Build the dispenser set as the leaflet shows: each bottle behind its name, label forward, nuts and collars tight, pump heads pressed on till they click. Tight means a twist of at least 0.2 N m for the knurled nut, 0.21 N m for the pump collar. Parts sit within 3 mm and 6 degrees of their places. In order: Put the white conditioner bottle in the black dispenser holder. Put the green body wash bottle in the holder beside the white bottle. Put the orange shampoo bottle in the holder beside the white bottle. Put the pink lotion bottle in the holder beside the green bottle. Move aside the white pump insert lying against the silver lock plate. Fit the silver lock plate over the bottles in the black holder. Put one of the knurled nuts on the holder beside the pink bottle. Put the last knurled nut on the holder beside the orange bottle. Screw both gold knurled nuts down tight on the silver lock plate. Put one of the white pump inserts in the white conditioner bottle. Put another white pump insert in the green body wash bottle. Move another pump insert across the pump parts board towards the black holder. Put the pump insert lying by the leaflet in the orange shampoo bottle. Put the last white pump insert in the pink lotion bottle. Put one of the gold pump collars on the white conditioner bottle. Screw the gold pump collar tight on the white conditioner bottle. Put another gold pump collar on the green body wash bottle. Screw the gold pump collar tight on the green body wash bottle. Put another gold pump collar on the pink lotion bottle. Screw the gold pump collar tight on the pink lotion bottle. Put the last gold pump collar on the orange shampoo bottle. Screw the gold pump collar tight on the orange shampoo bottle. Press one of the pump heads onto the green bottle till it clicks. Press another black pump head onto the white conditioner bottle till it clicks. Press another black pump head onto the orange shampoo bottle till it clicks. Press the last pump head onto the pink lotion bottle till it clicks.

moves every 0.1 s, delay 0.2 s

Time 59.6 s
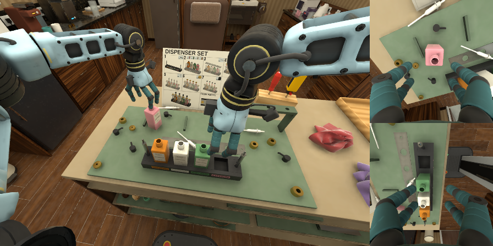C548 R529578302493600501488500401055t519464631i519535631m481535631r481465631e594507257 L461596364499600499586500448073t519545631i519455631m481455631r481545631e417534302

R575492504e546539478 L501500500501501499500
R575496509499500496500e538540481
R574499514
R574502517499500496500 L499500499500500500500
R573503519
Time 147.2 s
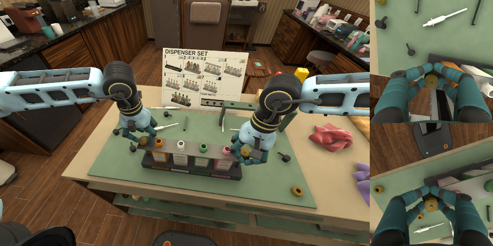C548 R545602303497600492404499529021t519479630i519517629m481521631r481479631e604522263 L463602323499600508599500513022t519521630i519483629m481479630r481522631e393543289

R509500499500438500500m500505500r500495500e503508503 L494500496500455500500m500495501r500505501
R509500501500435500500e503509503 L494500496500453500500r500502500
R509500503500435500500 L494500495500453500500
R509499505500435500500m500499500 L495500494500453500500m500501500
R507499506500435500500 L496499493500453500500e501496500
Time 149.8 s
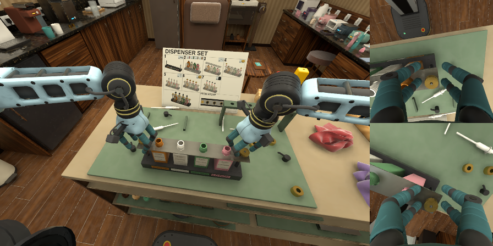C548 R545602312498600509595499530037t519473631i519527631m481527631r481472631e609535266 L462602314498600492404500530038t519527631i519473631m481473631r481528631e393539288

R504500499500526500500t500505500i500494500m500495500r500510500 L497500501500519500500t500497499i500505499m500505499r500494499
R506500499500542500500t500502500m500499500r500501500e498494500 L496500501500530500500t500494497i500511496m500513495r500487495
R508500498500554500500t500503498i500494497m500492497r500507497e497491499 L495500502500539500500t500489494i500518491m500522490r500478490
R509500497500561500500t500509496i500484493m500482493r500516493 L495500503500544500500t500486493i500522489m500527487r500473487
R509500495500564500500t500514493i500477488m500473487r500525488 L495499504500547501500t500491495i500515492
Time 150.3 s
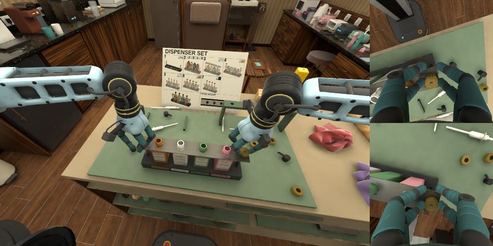C548 R547602312500600508600500496016t519484631i519516631m481520632r481480631e609533266 L461602315495600493415500552010t519514629i519488629m481481631r481519631e393540288

R508500493500565499500t500512495i500480490m500472487r500526488 L496499505500547501500t500494498i500509496
R507499492500565499500i500488493 L498499506500547500500
R505499491500565499500i500489494e495491500 L499499506500547500500e500500502
R504499490500566500500e495490500 L500499506501548500500i500509495e500499500
R502499489500566500500e495490500 L501499506501548500500e500499500
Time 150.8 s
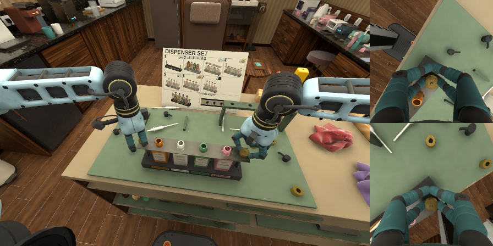C548 R550602310507600505555500417000t519492627i519503626m481518631r481482630e608531265 L459602317492600497467500594000t519508627i519496626m481482631r481519631e393541289

R501500489500566500500e495492500 L502499505501547500500e500501500
R499499490500565500500 L503499505500547500500e500503501
R497499490500565500500 L504499505500547500500e500503501
R495499491500566500500 L505499504500548500500e500503501
R494500492500566500500 L505499503501548500500e500502500
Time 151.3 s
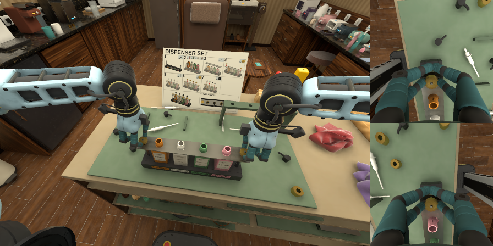C548 R551602306508600497463501407000t519492627i519503626m481518631r481482630e607527264 L459602321492600503536500593000t519508627i519496626m481482631r481519631e393542289

R493499493500566500500 L506499502500548500500e499502500
R492499495500565500500 L507499502500547500500e499501500
R491499497500565500500 L507499501500547500500e499502500
R491500498500564500500 L507499500500546500500e499502500
R492500500500556501500 L507499499500541500500e499502500
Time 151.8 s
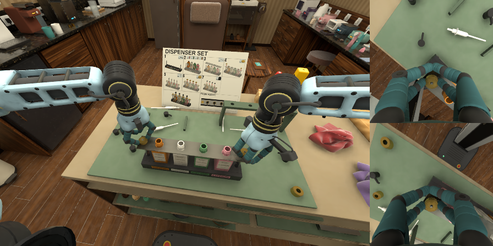C548 R547602303503600492402501478000t519492627i519503626m481518631r481482630e605523264 L461602323496600508588500548000t519508627i519496626m481482631r481519631e393542288

R494499500500545501500e494490498 L506499498500533500500
R497499500500528501500e495492498 L504499497500520499500
R499499499500514500500 L502499497500510499500
hold
hold
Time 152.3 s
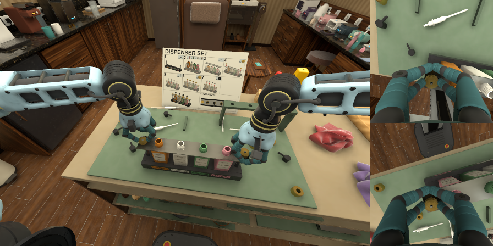C548 R544602303497600492410500544000t519492627i519503626m481518631r481482630e602519263 L463602324500600509600500501000t519508627i519496626m481482631r481519631e393543288

hold
R501499498500499500500t500507497 L500499496500499501500t500495497m500525488
R501499498500496501500t500501499i500497498m500481492r500518493 L500499495499496501500t500501500i500501499m500518492r500482492
R503499498500487501500t500490502i500512503m500497498r500503498 L499499495499489501500t500511503i500487504m500503498r500497498
R504499497501474501500t500482504i500523505m500508500r500492501 L498499495499481500500t500518504i500477505m500492500r500507500
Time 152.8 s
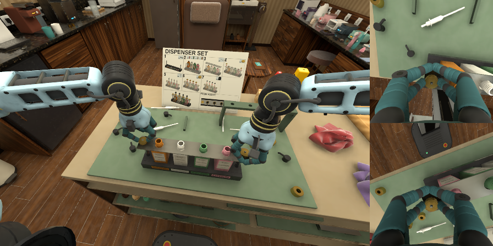C548 R544602303496600492411500545000t519491627i519503626m481518631r481482630e602519263 L463602323500600509600500500000t519508627i519496626m481482631r481519631e393543288

R507500497501458500500t500483503i500523505m500510500r500490501 L496499495500470500500t500516504i500478505m500490501r500509501
R508500497500446500500m500510501r500490501 L495499496500461500500m500489501r500509501
R509500500500439500500i500507501m500505500r500495500 L494499497500455500500t500504500m500495500r500505500
R509500502500436500500m500501500r500499500e503509504 L494500497500453500500r500501500e502496501
R509500504500435500500e502507503 L494500495500453500500i500499500
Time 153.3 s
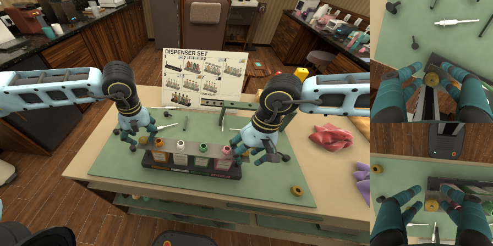C548 R547602303501600491401500486037t519473631i519527631m481528631r481472631e605523264 L461602323496600508590500543038t519527631i519473631m481472631r481528631e393543289

R508499504500435500500 L495499494500453500500
R507499505500435500500 L496499493500453500500
R505499507501434500500 L497499493500453500500
R504500508501434500500e502507503 L498500492500453500500
R502500509501435500500e502506502 L498500492500453500500
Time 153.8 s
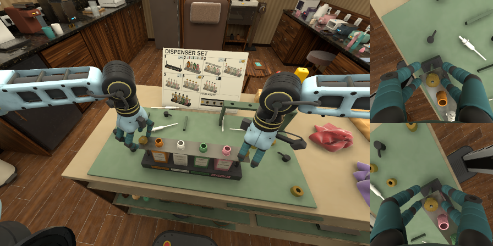C548 R551602306507600496464499407038t519472631i519527631m481528631r481472631e606527265 L459602320492600503535500594039t519528631i519472631m481472631r481528631e393542288

R500500508501435500500e502506502 L499500492500453500500
R498500508500435500500e502507502 L500499492500453500500
R497500507500435500500e502507502 L501499492499453500500
R495499507501435500500e503507501 L502499492499453500500
R493499506501435500500e503508501 L503500493499453500500
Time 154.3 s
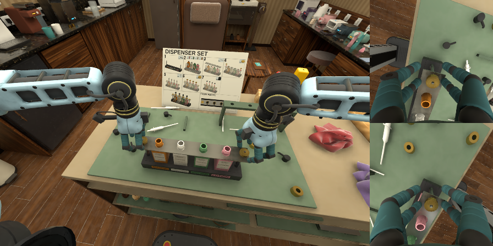C548 R550602310507600503548499412038t519472631i519527631m481528631r481472631e607530266 L459602317492600498473500596039t519528631i519472631m481472631r481528631e393541288

R492499504501434500500e503508501 L504500493500453500500e502495500
R492500502500434500500e503508501 L505500494500453500500
R491500501500436500500e503507501 L506499495500454500500
R492500500500445501500 L505499495500459500500
R493500499500456501500 L504499497500468500500
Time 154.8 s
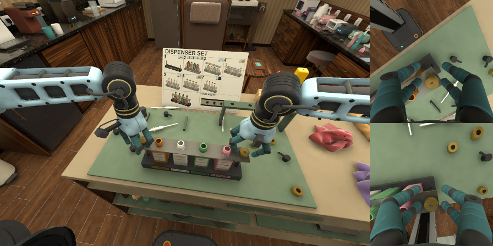C548 R547602312502600508599499490038t519472631i519527631m481528631r481472631e609533266 L460602315495600493418500557039t519528631i519472631m481472631r481528631e393540288

R496499499500472501500 L503499498500480500500
hold
hold
hold
hold
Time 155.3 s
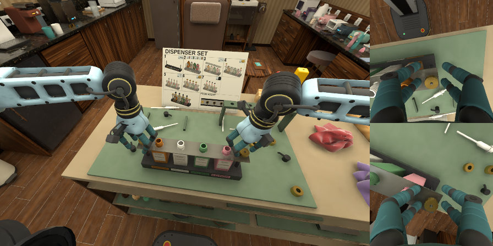C548 R545602312497600508595500530038t519472631i519527631m481528631r481472631e609534266 L462602314497600492405500530039t519528631i519472631m481472631r481528631e393539288

R500500499501501500500t500505500i500494500m500494500r500506500 L499501499500501500500t500494500i500506500m500505500r500494500
R500500499501504500500t500511500i500488500m500488500r500512500 L499501500500503499500t500488500i500512500m500511500r500487500
R502500499501514500500t500511500i500488500m500488500r500512500 L498501501500510499500t500488500i500512500m500511500
R504499499500526500500t500501500i500497499m500497499r500503499 L497500501500518500500t500495500i500505500m500510500r500494500
R506500499500542499500t500504498i500491496m500490496r500511496e498493500 L496500501500530500500t500498500i500502500m500500501r500497499
R508500498500554499500t500510495i500483492m500480491r500520491e495491501 L496500502500539500500t500497499i500506498m500507498r500490497
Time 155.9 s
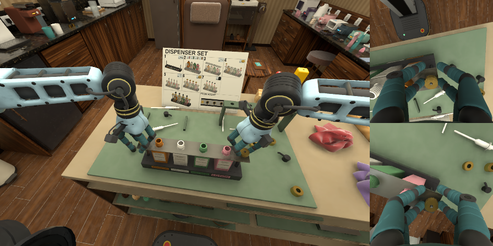C548 R546602312498600509599500517018t519482631i519517631m481520632r481480632e610534266 L461602315497600492408501539017t519516631i519483631m481480631r481520632e393540288

R509500497500561499500t500515494i500477489m500474488r500527488e495491501 L495500503500545500500t500491496i500516493m500516493r500481492
R509499495500564500500i500483492r500526488e496492500 L495499504501546500500t500485493i500524488m500525488r500472487
R508499493500565500500t500505498i500492496e496492500 L496499504501547501500t500487494m500526488r500471486
R507499492500566500500e495492501 L498499505501547501500t500493497i500511494m500525488r500472487
R506499491500566499500 L499499505500547500500i500510495m500524489r500473487
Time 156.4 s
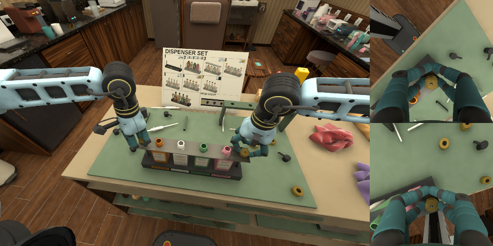C548 R549602311506600507577500436000t519491627i519502625m481519630r481482630e608531265 L459602316493600495448501586000t519508627i519496626m481482631r481518631e393541288

R504499490500566499500 L499499505500547500500t500494497i500509495m500523489r500474487
R502499489500565499500 L500499505500548500500t500495498i500508496m500522490r500475489
R500499489500565500500e495492500 L502499505500548500500e501500501
R498499489500565500500e495491500 L503498505500548500500m500521491r500476489e501499501
R497499490500566500500e495492500 L503498504500547500500e501499501
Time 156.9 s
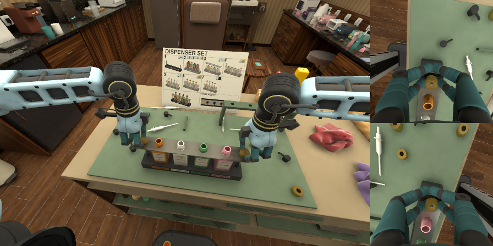C548 R551602307509600499491500400000t519491627i519502625m481519630r481482630e607528265 L458602320491600501516501599000t519508628i519496626m481482631r481518631e393542288

R495499491500566500500e496493500 L504499503501547500500t500495498i500507496m500520491
R494499491500566500500e495493500 L505499503501547500500t500496498r500476489
R492499493500565500500e495492499 L506499502500548500500
R491499495500565500500e495492499 L506499501500548500500i500507497r500477490
R491499497500565500500e495492499 L507499500500548500500r500476489
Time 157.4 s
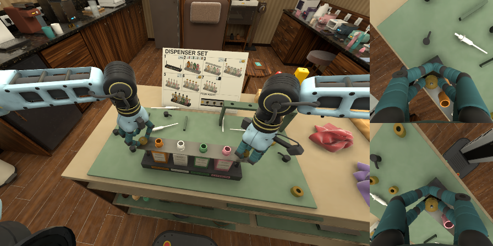C548 R549603303504600492413500451000t519491627i519502625m481519630r481482630e605524264 L460602322494600506575501566000t519508628i519496626m481482631r481518631e393542288

R491499498500564500500e495491499 L507499499500546500500t500495498i500508496m500521491
R492499500500556501500e495492499 L506499498500540500500
R493499500500545501500 L505499498500532500500
R496499500500528501500 L503498497500521500500i500507496m500520491
R498499499500514500500
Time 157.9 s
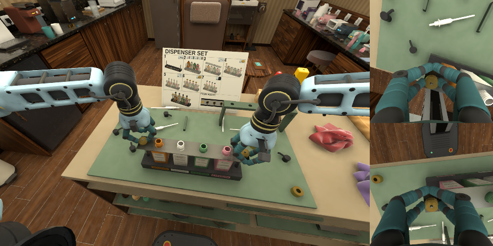C548 R545603303497600491406500535000t519491627i519502625m481518630r481482630e603521263 L462602324498600509600501509000t519508628i519496626m481482631r481518631e393543288

hold
Lt500496498
Lr500477490
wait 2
R500499499501499500500t500501500i500499499m500481492r500518492 L499499496499499499500t500500499i500501499m500514494r500483493
R500498499501497500500t500490503i500513504m500496498r500504498 L499498495499497499500t500510502i500488503m500502498r500497497
R501498498501488500500t500483504i500523506m500507500r500492500 L498498495499490499500t500518503i500478505m500492500r500507499
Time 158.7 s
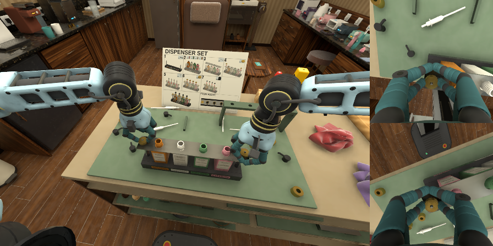C548 R544603303495600492411500546000t519491627i519503625m481519630r481482630e603520263 L463602323500600509600500500000t519509628i519496626m481482631r481518631e393543288

R503499497501476500500t500484504i500523506m500509501r500491501 L497498495499482500500t500517504i500478505m500490501r500509500
R506499497501460500500t500490502i500515503m500510501r500491501 L496499497499471500500t500510502m500490501r500509500
R509500499500447500500m500505501r500495501 L495500498499462500500m500495501r500505501
R510500500500439500500t500499500r500498500 L494500497500456500500i500497500r500502500
R510500501500435500500e503509503 L494500496500453500500e501496500
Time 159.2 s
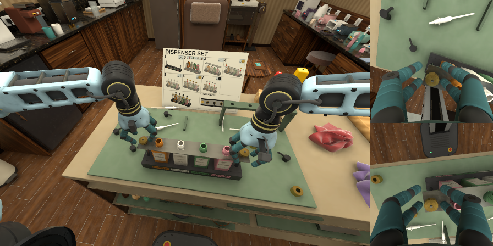C548 R546602303499600492400499507037t519473631i519526631m481528631r481472631e604522264 L462602323498600508596500529038t519527631i519474631m481472631r481528631e392543289

R509500502500435500500e502507503 L494499494500453500500m500501500r500499500
R508499504500435500500m500499500 L495499493500453500500
R506499506501435500500 L496500493500453500500
R505500507501434500500 L497500493500453500500
R504500508501434500500 L498500493500453500500
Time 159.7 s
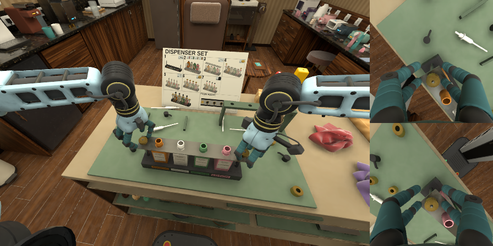C548 R550602306506600495445499417038t519473631i519527631m481528631r481472631e606526265 L459602321494600504549499587039t519527631i519472631m481472631r481527631e392542288

R503500508500435500500e502506502 L498499492500453500500
R500499508500435500500e501505502 L499499492500453500500
R498499508501435500500e501505502 L500499492500453500500e502496500
R496499508501434500500e502506502 L501499492500453500500e503495501
R495500507501434500500e502507502 L502499493500453500500e502495501
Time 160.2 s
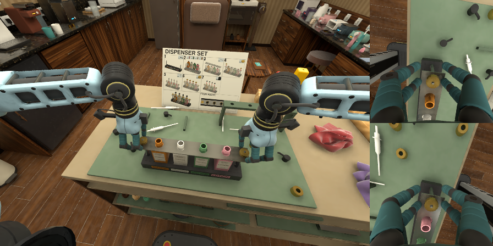C548 R551602309508600501528499404038t519473631i519527631m481527631r481472631e607529266 L458602318492600500488499599039t519527631i519472631m481472631r481527631e392542288

R494500506500435500500e502507502 L503500493499453500500
R492500505501435500500e503508501 L504500493499453500500
R491500503500435500500e503508501 L505500494500453500500
R491499501500436501500e503508501 L506499494500453500500
R492499499500443501500e503508501 L505499495500459500500
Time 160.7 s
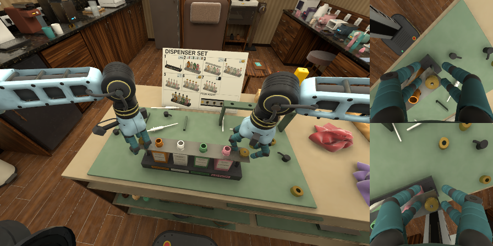C548 R548602312503600507595499469038t519473631i519527631m481527631r481472631e608532266 L460602315494600494427500568039t519527631i519472631m481472631r481527631e393540288

R494499499500454501500e503506500 L504499496500467500500
R496500498501470500500 L503500498500479500500
hold
hold
hold
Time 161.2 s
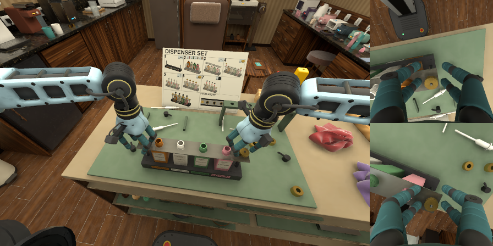C548 R545602312498600508595499530038t519473631i519527631m481527631r481472631e609534266 L461602314497600492405499530039t519527631i519472631m481472631r481527631e393539288

hold
R500499499500501501500t500505500i500495500m500495500r500505500 L500500499500501499500t500495500i500505500m500506500r500495500
R501499500500504501500t500513500i500488500m500488500r500512500 L500500501499504499500t500487500i500512500m500513500r500488500
R502500500500514501500i500488500m500488500r500512500 L499500501499514499500i500512500r500488500
R504500500500528500500t500503499i500497499m500496499r500504499 L497499502499527500500t500497499i500505499m500505499r500495499
R507500499500544500500t500506497i500490496m500488496r500511496 L495500503500543500500t500495497i500511496m500513495r500488496
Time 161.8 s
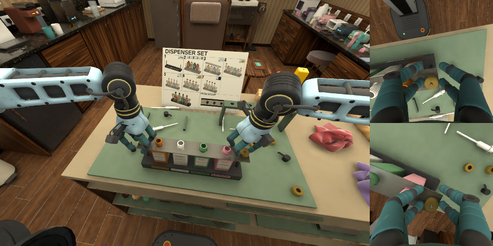C548 R545602312498600508597500525019t519483632i519518631m481520632r481480632e609534266 L461602314497600492406500535020t519517631i519481631m481480632r481520632e393540288

R509500498500557500500t500511495i500482492m500478491r500521491e496492500 L494500505500555500500t500489494i500518491m500522490r500478490
R509500497500565500500t500515493i500477489m500472487r500527488 L494500507501563500500t500486493i500522489m500526487r500473487
R509499495500569500500r500526488 L496499508501566500500i500515492m500526487r500473487e501500501
R508499493500569500500t500506497i500490495 L498499509501567500500t500495498i500509496e502498501
R507499491500569499500m500473487 L500499509500567500500
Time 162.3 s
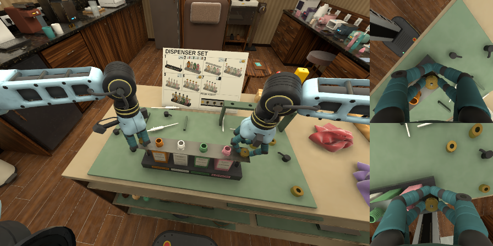C548 R549602312505600507580501439000t519493627i519504625m481519631r481482631e609532266 L459602317492600496466501594000t519508626i519496625m481483631r481519631e393541289

R505499490500569499500 L503499509500568500500
R503499489500570499500e495491501 L505499508500568500500
R501499489500570500500e494490501 L507499507501568500500
R499500489500570500500e494490501 L509499505501568500500
R497499489500570500500e494491501 L510499503501568500500
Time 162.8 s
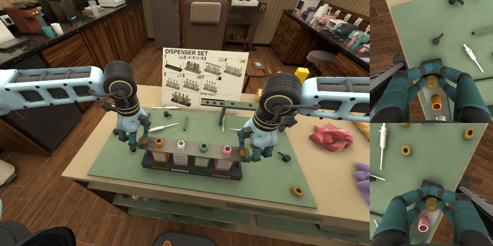C548 R551602307509600499490500401000t519492627i519504625m481519631r481482630e607529265 L459602322493600504561501580000t519508627i519497625m481483631r481519631e393542289

R495499490500568500500e494492501 L511499502500566500500
R495499492500559500500 L510499499500558500500
R495499494500547500500 L508499498500546499500
R496499496500530500500 L505499496500529499500
L503499496
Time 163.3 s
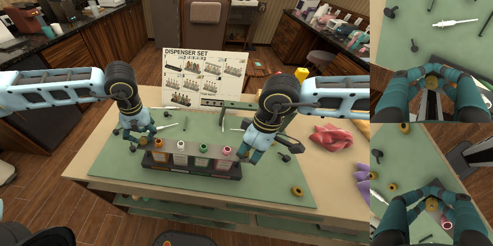C548 R549603304506600493420500440000t519492627i519504625m481519631r481482630e606525264 L462602324498600509599501513000t519508627i519497625m481483631r481519631e393543289

hold
hold
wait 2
L500499494t500496499i500505497m500522490r500477490
L500498492499497500500t500505502i500494502m500510496r500489496
L499498492499486500500t500515504i500481505m500495500r500503500
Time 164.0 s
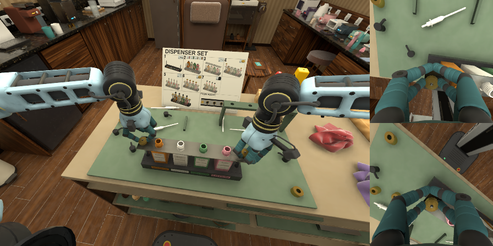C548 R549603303505600492413500451000t519492627i519504625m481519631r481482631e605525264 L463602324500600509600500500000t519508627i519497625m481483631r481519631e393544288

L497499492499473500500t500518503i500477505m500490500r500508500
L494499493500457500500t500514502m500490500r500509500e501496500
L492499496500444500500m500493500e501495500
L492500495500437500500m500498500r500503500e502496501
L493499493500434500500e502496501
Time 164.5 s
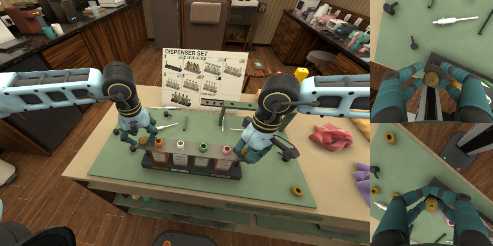C548 R549603304505600492413500451000t519492627i519504625m481518631r481482631e605525265 L461602322496600507590500543037t519527631i519474631m481472631r481528631e392543288

L494500491500433500500r500499500e502497501
L495500490500433500500e502498501
L497500490500433500500e502497501
L499499490500433500500e502497501
L501499489500433500500e503497501
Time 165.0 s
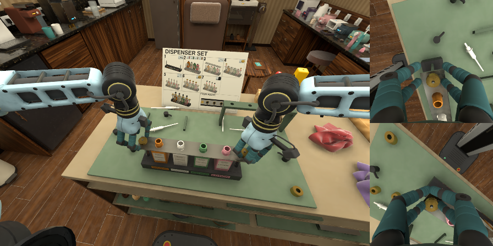C548 R549603304505600492413500450000t519492627i519504625m481518631r481482631e605525265 L459602319492600501515500599039t519528631i519473631m481472631r481528631e393542288

L503500489500433500500e501497500
L505500490499433500500
L506499492500435500500
L506499494500443500500
L505500495500455499500
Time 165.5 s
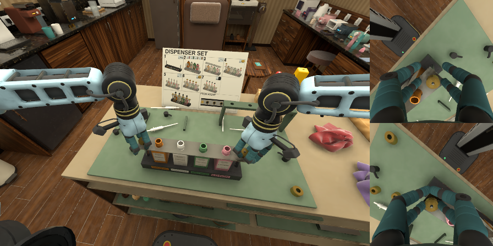C548 R549602304505600492413500450000t519492627i519504625m481518631r481482631e605525265 L460602314495600493420500560039t519528631i519473631m481472631r481528631e393540288

L504500497500472499500
hold
L500499499500495500500
hold
hold
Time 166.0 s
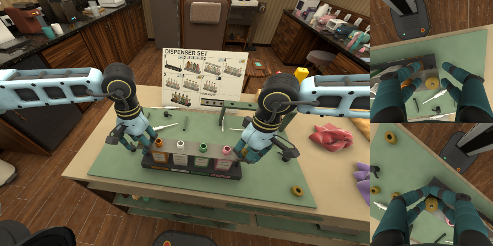C548 R549602304505600492413500450000t519492627i519504625m481518631r481482631e605525265 L462602314498600492405500531039t519528631i519473631m481472631r481528631e393540288

hold
L499500500500501500500t500488500i500511500m500512500r500488500
L499500501499504500500
L497500502499514500500t500489500i500511500m500512500r500489500
L496500502500527500500t500498499i500505499m500505498r500494498e501499501
L494500503500543500500t500494497i500511495m500513494r500486494e502498501
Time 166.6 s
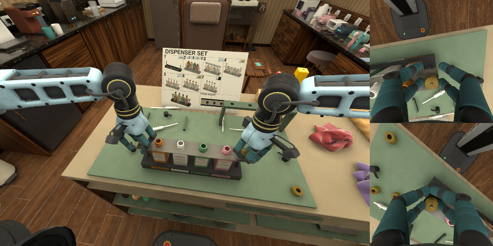C548 R549602304505600492413500450000t519492627i519504625m481518631r481482631e605525265 L461602314497600491405500533020t519517631i519481631m481481631r481520631e393541288

L493500505500556500500t500489494i500519490m500523489r500476488
L494500507500563500500t500488494i500519490m500525488r500474487
L495500508501566500500i500512494r500475488
L498499508501567500500t500496498i500507497
L499499508501567500500t500496498e501501501
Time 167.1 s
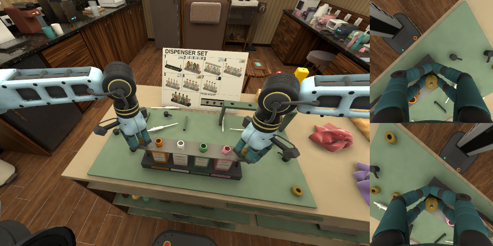C548 R549602304505600492413500450000t519492627i519504625m481518631r481482631e605525265 L459602317492600496458501591000t519508626i519496624m481482630r481518631e393541288

L502499508501567501500e502500502
L503499508501567501500i500507496m500524489e501500501
L505499507500567500500e500502501
L507499506500568500500e500503501
L508499504500568500500e499503500
